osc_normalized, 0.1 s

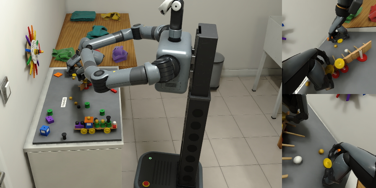R 698 -238 22, 0 0 -100, 76 65 0, 21, tips 17 20 108, 26 72 109, 6 44 75, -13 41 66. L 576 -96 64, -5 -4 -100, -98 18 4, 15, tips 15 -24 108, 26 -68 110, 6 -45 63, -14 -42 56. Base. Camera 28 1480 1073, 10 -83 -55, -99 -14 3

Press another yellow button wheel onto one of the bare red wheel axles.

[-0.004, 0.004, -0.007, 0.000, 0.000, 0.000, 0.63, 0.000, 0.000, 0.000, -0.001, -0.008, 0.000, 0.000, 0.000, 0.000, 0.000, 0.000, 0.000, 0.000, 0.000, 0.000, 0.000, 0.000, 0.000, 0.60, 0.000, 0.009, -0.002, 0.000, -0.009, 0.000, 0.000, 0.000, 0.000, 0.000, 0.000, 0.000, 0.000, 0.000, 0.000]
